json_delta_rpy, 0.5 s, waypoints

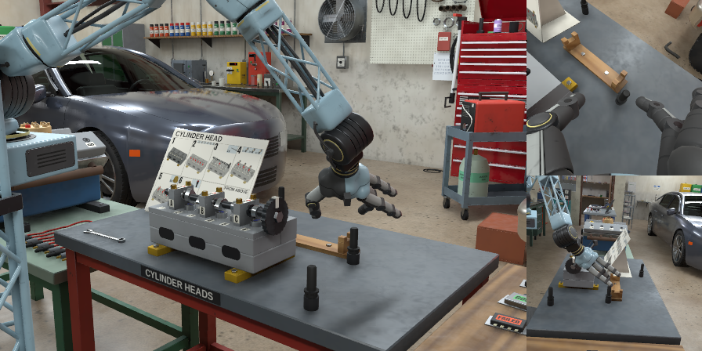R 473 -656 154, 66 20 -73, 38 -92 9, 88, tips 0 -63 176, 30 125 157, 0 49 178, -30 125 157. Camera -809 -1011 524, 89 39 -21, 40 -92 0

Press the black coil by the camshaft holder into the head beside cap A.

{"arm": {"position": {"x": 8.8, "y": -30.4, "z": -78.9}, "rotation": {"roll": 5.1, "pitch": -5.6, "yaw": -4.6}, "grip": 0.41, "thumb": {"thumb_x": 0.0, "thumb_y": 16.9, "thumb_z": 0.0}, "index": {"index_x": 0.0, "index_y": 0.0, "index_z": 0.7}, "middle": {"middle_x": 0.0, "middle_y": -10.2, "middle_z": 0.0}, "ring": {"ring_x": 0.0, "ring_y": 0.0, "ring_z": -0.1}}}
